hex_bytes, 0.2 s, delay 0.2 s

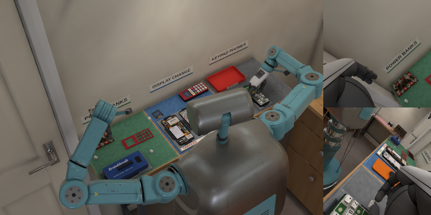R 395 1504 1420, -4 100 -6, -85 -7 -52, 2, tips 18 34 106, 18 58 108, 7 44 63. L -272 1228 1014, 0 100 0, 53 0 -85, 96, tips 15 12 123, 21 -106 124, 4 -106 125. Base. Camera 1551, -3 74 67, 100 4 0

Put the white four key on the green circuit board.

8057FC808800800800FFF800800800800800800800800800800800800800800800000800800800800800800800800800800800800
